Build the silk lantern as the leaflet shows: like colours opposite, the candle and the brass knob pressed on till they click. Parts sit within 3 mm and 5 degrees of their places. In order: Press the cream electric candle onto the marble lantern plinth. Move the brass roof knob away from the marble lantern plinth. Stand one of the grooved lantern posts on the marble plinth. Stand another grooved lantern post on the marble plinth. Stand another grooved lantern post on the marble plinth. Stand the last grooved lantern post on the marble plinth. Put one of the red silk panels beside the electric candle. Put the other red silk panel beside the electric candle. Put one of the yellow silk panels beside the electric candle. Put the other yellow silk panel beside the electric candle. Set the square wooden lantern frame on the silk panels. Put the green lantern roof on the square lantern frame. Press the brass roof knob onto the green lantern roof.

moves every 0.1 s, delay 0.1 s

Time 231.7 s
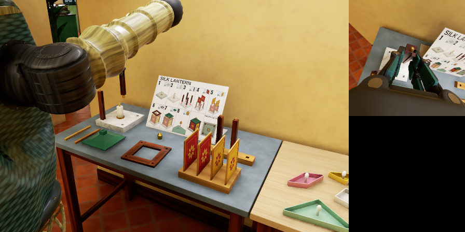C525 R427604622530580551587499451021e492522513

R464521524
R469529521
R474536518
R479536515
R484530511
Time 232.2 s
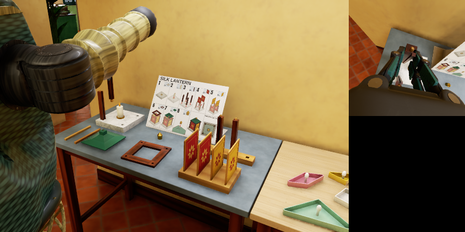C525 R409615634530580552587499451021e469534522

R489521507
R494513505
R498506503
hold
hold
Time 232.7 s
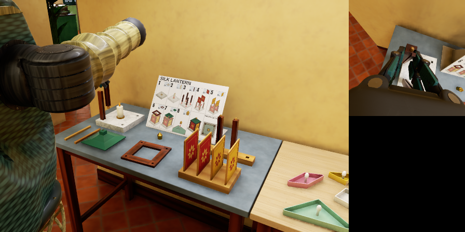C525 R402628639530580552587499451021e461542525

hold
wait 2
R501500499
hold
R501500500
hold
